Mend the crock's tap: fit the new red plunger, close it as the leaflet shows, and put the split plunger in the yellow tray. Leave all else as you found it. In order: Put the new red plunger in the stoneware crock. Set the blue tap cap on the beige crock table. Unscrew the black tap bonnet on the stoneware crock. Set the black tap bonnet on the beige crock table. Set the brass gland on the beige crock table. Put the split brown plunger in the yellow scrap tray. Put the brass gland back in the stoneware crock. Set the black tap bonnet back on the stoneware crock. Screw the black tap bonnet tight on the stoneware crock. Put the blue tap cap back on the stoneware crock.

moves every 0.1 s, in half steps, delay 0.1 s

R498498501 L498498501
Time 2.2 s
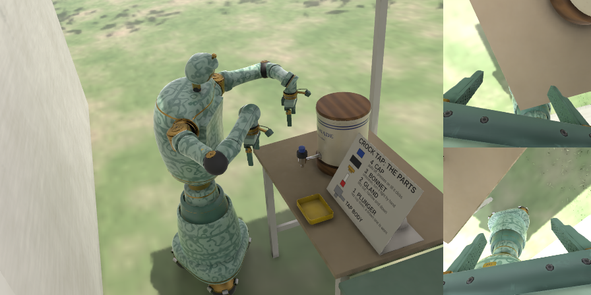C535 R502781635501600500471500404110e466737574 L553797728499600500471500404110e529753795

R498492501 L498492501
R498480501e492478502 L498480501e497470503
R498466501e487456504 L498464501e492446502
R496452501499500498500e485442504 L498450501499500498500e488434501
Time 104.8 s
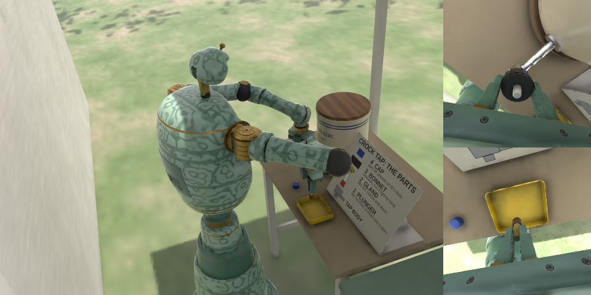C535 R558806598500600500529500404010e568719533 L557806663500600500562500422048e497734701

L499496498500616500500
L499496498500616500500
L499496498500616500500
L499496498500616500500
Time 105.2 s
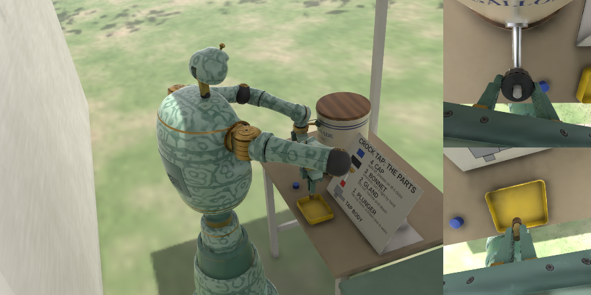C535 R558806598500600500529500404010e568719533 L556806664499600500484500401048e496737701

L499496498502616499500e498510499
L499496498500616500500
L499496498500618500500
L499496496501618498500
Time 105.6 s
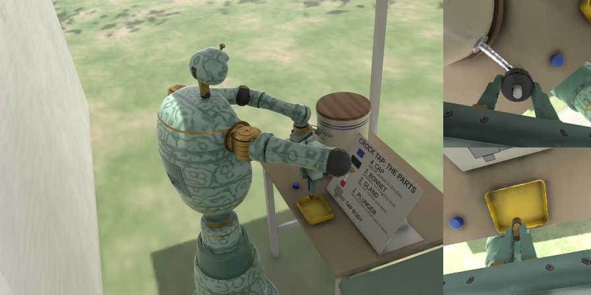C535 R558806598500600500529500404010e568720533 L557806664499600500416499446048e495739700

L499496496501616498500
L499496496500608500500
L499496496500570500500
hold
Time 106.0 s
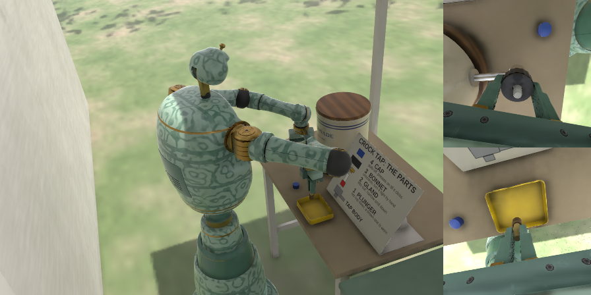C535 R558806598500600500529500404010e568720533 L557806664499600500401499513048e495742700

L499496496499504498500
hold
hold
L499496496499498498513
L499496496499488498500
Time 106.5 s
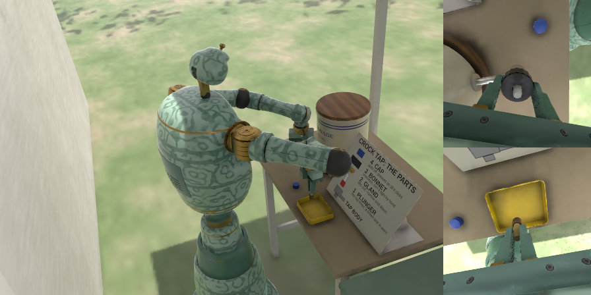C535 R558806598500600500529500404010e568720533 L557806664499600500401499516048e495742700

L499496498500450500500
L498498501500410500500
L498498501500388500500
L498498501500384500500
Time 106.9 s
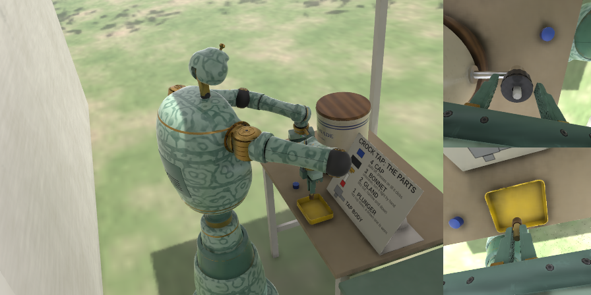C535 R558806597500600500529500404010e568720533 L557806663500600500404500473061e495740700

L500498500500384500500
L500496500499384498500e503484503
L498496501498384499500
L498496501498386501500
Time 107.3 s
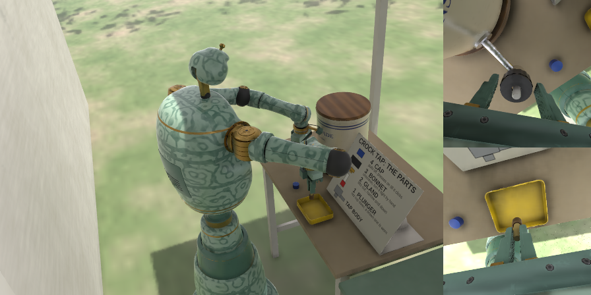C535 R558806597500600500529500404010e568719533 L557806663500600500456500410061e496737701

L498498499498384501500
L499498498500384500500
L500496500500384500500
L500496500498384501500
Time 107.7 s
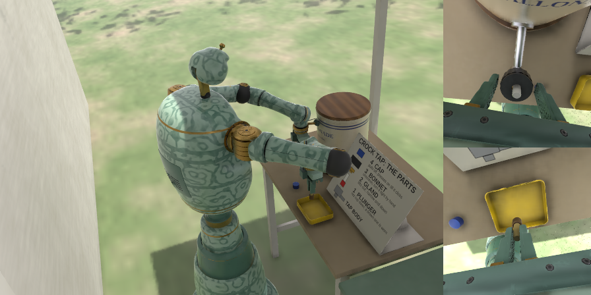C535 R558806597500600500529500404010e568720533 L557806663500600500537500407061e497734701

L498498501498384501500
L498498501500384500500
L498496501500384500500
L500498500499392498500
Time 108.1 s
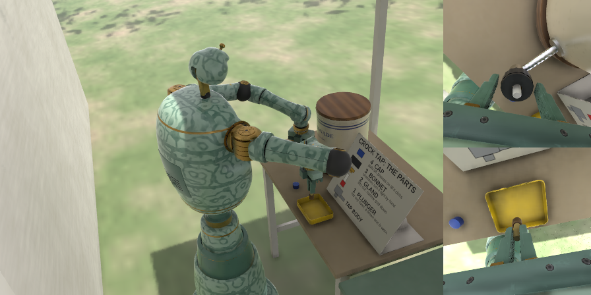C535 R558806597500600500529500404010e568720533 L557806663500600500594500465061e497731701

L500498500500432500500
L498498499500472500500
L498496501500496500500
hold
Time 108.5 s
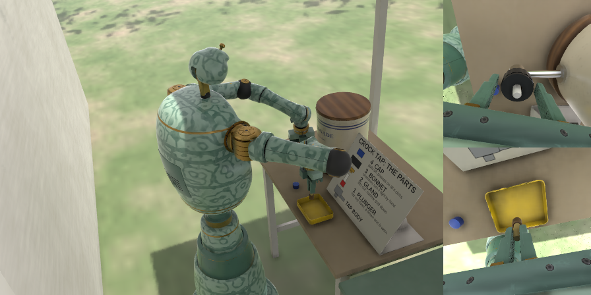C535 R558806597500600500529500404010e568720533 L557806663500600500600500505061e498730701

hold
L500498500500502500476
L499498498500512500500
L498498499500550500500e500504500
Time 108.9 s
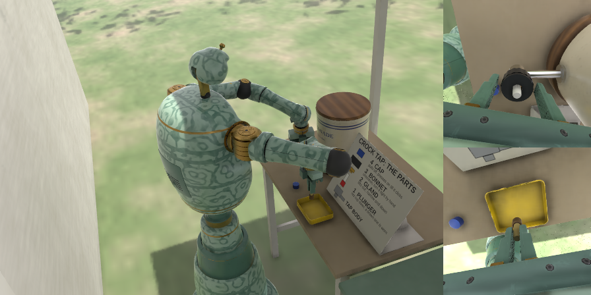C535 R558806597500600500529500404010e568720533 L557806663500600500600500502049e498730701

L498498499500590500500
L498498499500610500500
L498498499500614500500
L498498499500616500500
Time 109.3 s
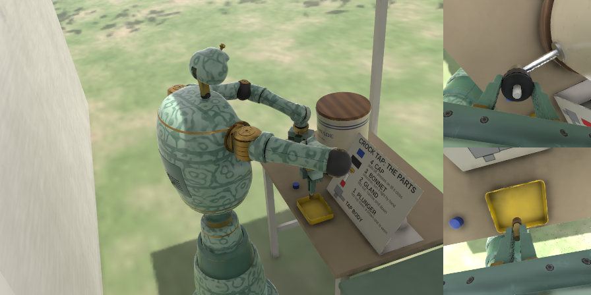C535 R558806598500600500529500404010e568720533 L557806663500600500577500436049e497733701

L498498501500616500500
L500498500500618500500
L500498500502616499500
L500498500502616499500
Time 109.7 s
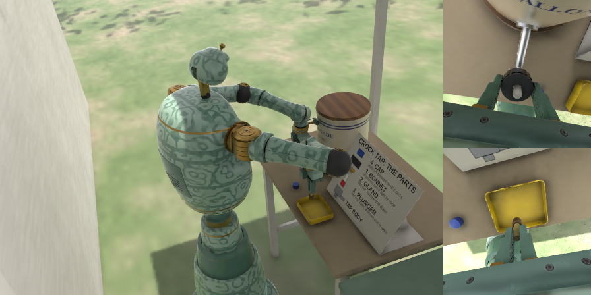C535 R558806597500600500529500404010e568720533 L557806663500600500504500400049e496736701

L500498500502616499500
L500498500502616499500
L500498500502616499500
L499498498502616499500
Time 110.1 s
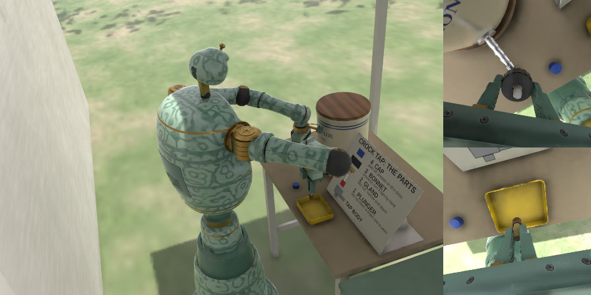C535 R558806597500600500529500404010e568720533 L557806664499600499429499430049e495739700

L499498498501616498500
L499498498501616498500
L499498498501608498500
L499498498501570498500
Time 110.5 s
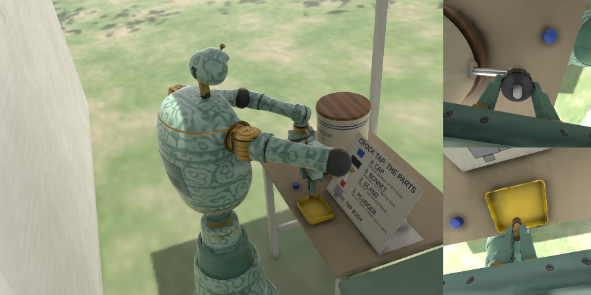C535 R558806598500600500529500404010e568720533 L557806664499600499400499503049e494742700

hold
hold
L498498499499500498500
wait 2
L499498498499498498512
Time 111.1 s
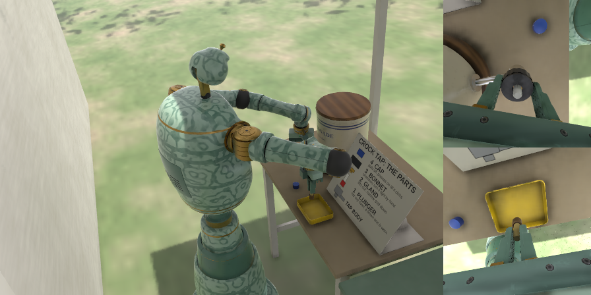C535 R558806597500600500529500404010e568720533 L557806664499600500401499516049e494742700

L499498498499488498500
L499498498499450498500e501492502
L498498501500410500500
L499498502500388500500
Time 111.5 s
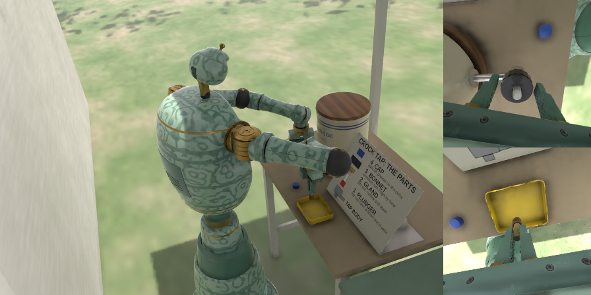C535 R558805597500600500529500404010e568719533 L557806663500600500402500482061e495740700

L498498501500384500500
L500496500500384500500
L499496498500384500500
L500498500500384500500
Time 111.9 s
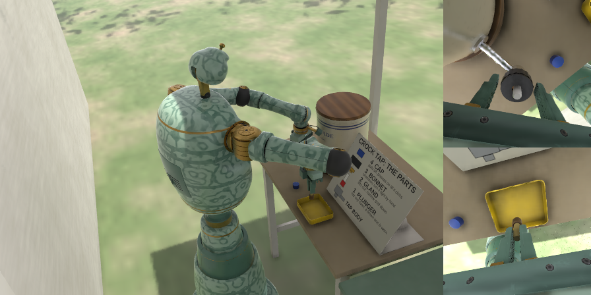C535 R558806597500600500529500404010e568719533 L557806663500600500447500415061e495738700

L498498501498386499500
L498496501498384499500
L498496501498384501500
L499498498500386500500
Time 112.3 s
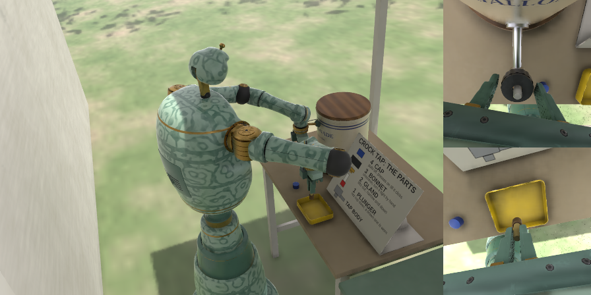C535 R558806598500600500529500404010e568719533 L557806664500600500527500404061e496736701

L499498498500386500500e506484498
L499496498498384501500
L498496501498384501500
L498496501500384500500
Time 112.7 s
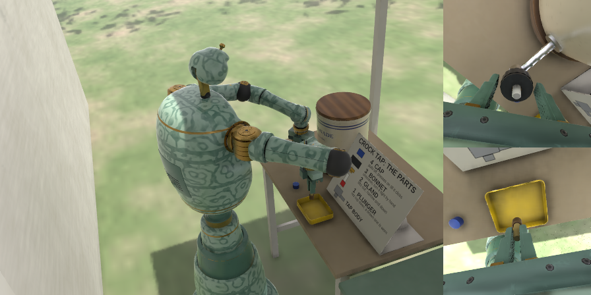C535 R558806597500600500529500404010e568720533 L557806663500600500589500455061e497732701

L498498501500392500500
L500498500500430500500
hold
hold
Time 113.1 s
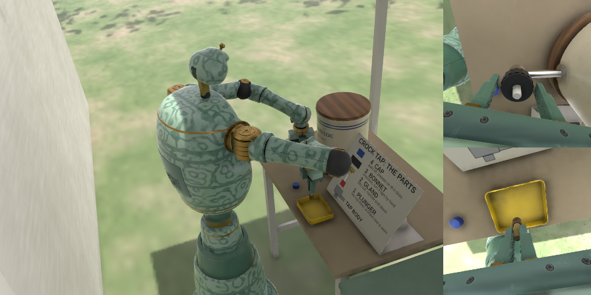C535 R558806597500600500529500404010e568719533 L557806663500600500600500505061e498730701

hold
L498498501500502500476
L498498501500512500500
L498498499500550500500
L498498501500590500500
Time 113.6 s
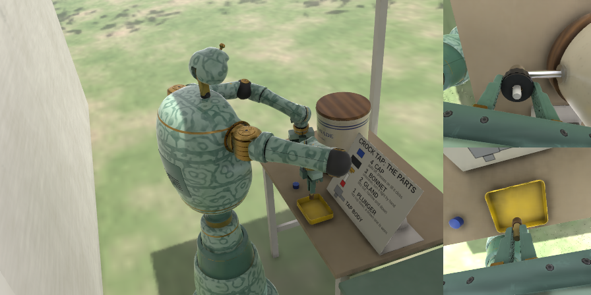C535 R558806597500600500529500404010e568719533 L557806663500600500600500498048e497731701

L498498501500610500500
L498498501500616500500
L498498501500616500500
L500498500500616500500
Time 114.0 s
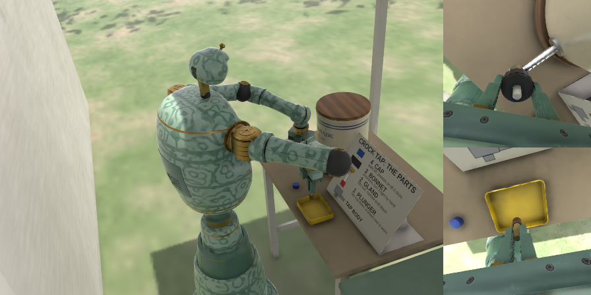C535 R558806597500600500529500404010e568720533 L557807663500600500569500428048e496735701

L500496500502616499500
L500496500502614499500
L500496500502616499500
L500496500501616498500e498510499
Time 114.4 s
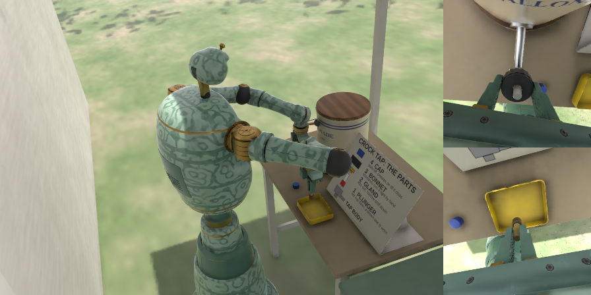C535 R558806598500600500529500404010e568719533 L557807663500600500494500400048e495738701

L500496500502616499500
L499496498502616499500
L499496498501616498500
L499496498501616498500
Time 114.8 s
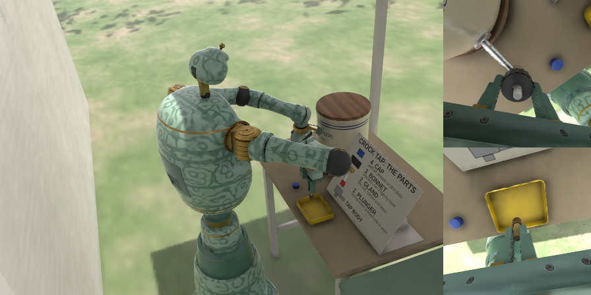C535 R558806598500600500529500404010e568719533 L557807664499600499422499437048e495740700

L499496498501616498500
L499496498501608498500
L498496499501570498500
hold
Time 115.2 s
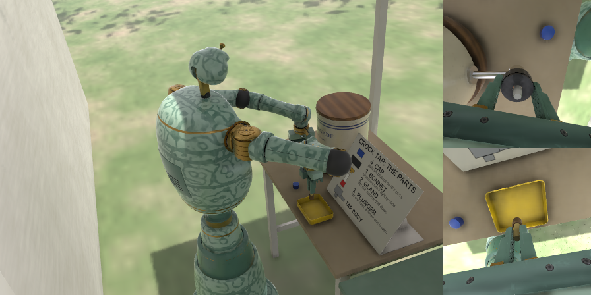C535 R558806598500600500529500404010e568719533 L557807664499600500400499503048e494742699

hold
L498496499499500498500
hold
hold
L498496499499498498513
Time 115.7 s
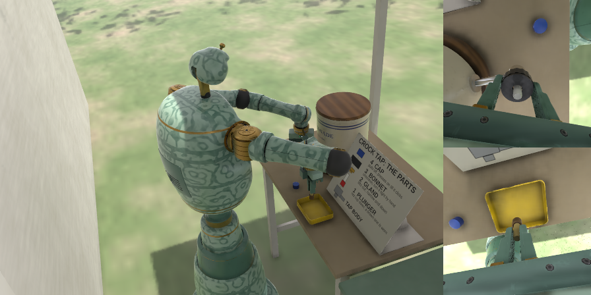C535 R558806597500600500529500404010e568719533 L557807664499600500401499516048e494742699

L498496499499488498500
L498498501499450498500
L500498500499410498500
L500498500500388500500
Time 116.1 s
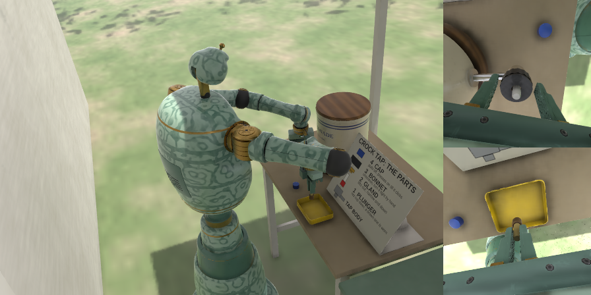C535 R558806597500600500529500404010e568719533 L556807663500600500401500483061e494741700

L500496500498384501500
L498498501498384501500
L498498501500384500500e505486503
L499498498500384500500
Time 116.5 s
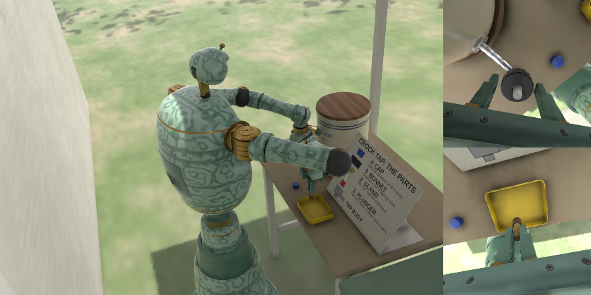C535 R558806597500600500529500404010e568720533 L556807664500600500446500416061e495739701

L499496498498384501500
L499496498498384501500
L498496501498384501500
L498498501500386500500
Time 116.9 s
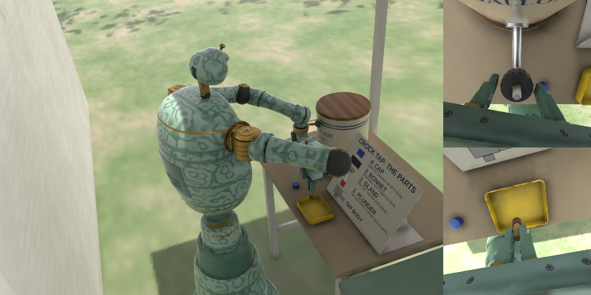C535 R558806597500600500529500404010e568720533 L557807663500600500526500404061e496736701

L498498501500384500500
L499496498500384500500
L500496500498384499500
L500496500498384499500
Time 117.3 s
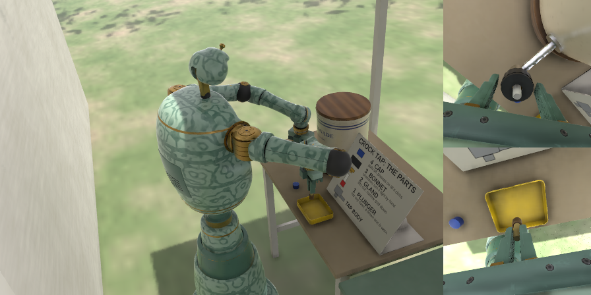C535 R558806597500600500529500404010e568720533 L557806663500600500589500455061e497733701

L498498501498392501500e506482498
L498498499500432500500
L500496500500472500500
hold
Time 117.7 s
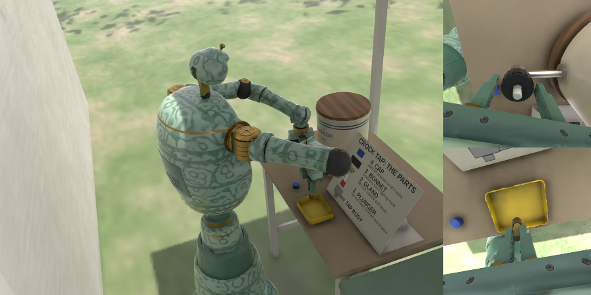C535 R558806597500600500529500404010e568720533 L557807663500600500600500505061e498730701

hold
L498498501500504500476
L498498501500512500500
L500498500500550500500
